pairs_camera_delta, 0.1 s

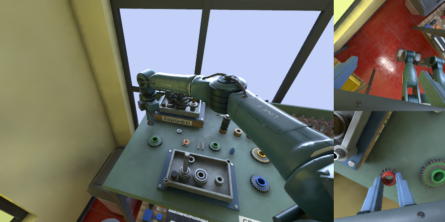R -77 41 671, 0 79 62, 51 53 -68, 23. L -445 138 183, 0 79 61, 94 -21 27, 110. Base. Head -20 38. Camera 492, 0 -79 -61

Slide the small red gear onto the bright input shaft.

R: position x=+3 y=-26 z=-44 rotation rx=+0.0 ry=+1.2 rz=+0.9 grip=-23 | L: position x=+0 y=+0 z=+0 | base forward=+0 left=+0 turn_left=+0.0
